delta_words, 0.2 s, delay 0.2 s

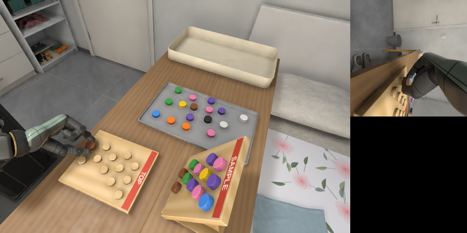R -252 524 318, 75 66 2, 0 -3 100, 14, tips 20 33 149, 21 78 150, 8 54 76, -13 51 67. Base. Camera 574, 4 76 65, 100 -5 0

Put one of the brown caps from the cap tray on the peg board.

R down 12 open 3t500498500i500502500m500500500r500500500 B500500500
